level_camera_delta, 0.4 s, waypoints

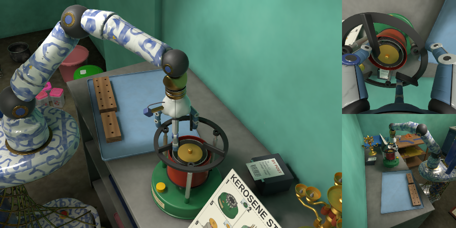R 48 788 779, 7 100 -4, 7 3 100, 115, tips 0 -65 148, 60 34 147, -54 32 148. Base. Camera 1052, 3 68 74, 100 -4 0

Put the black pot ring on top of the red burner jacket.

R500508500500500500485t502511501i473486501m519495500 B500500500
